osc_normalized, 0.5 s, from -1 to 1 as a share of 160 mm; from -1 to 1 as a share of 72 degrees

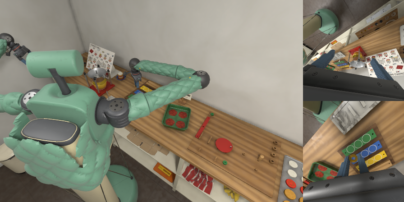R 572 -203 241, 0 0 -100, 80 60 0, 25. L 520 640 424, 12 -41 -90, 96 28 0, 110. Base. Camera -454 -516 1098, 70 13 -70, 17 -99 -1

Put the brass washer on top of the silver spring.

[0.301, 0.689, 0.087, -0.006, -0.002, 0.052, 1.00, -0.002, 0.001, 0.000, 0.000, 0.000, 0.000, -1.00, 0.000, 0.000, 0.000]
